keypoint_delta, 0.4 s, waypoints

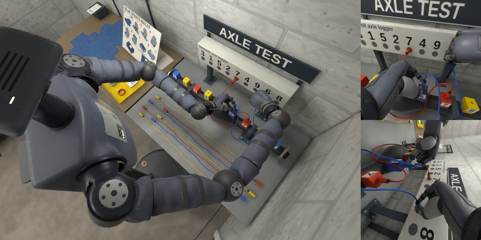R 273 798 433, 45 71 54, -76 -1 65, 3, tips 16 33 124, 16 57 125, 7 45 62, -10 43 56, -22 42 51. L 149 843 430, 67 73 -11, -27 10 -96, 1, tips 16 -36 123, 16 -58 125, 7 -45 62, -10 -43 56, -22 -42 51. Base. Camera 1027, -13 91 40, 99 14 0

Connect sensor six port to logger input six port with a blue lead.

R506501506497500502504500496t500519493i503482493m500500500r500500500l501499501 L502509501499500503497501494t501481493i504520492m500500500r500500500l500500500 B500500500
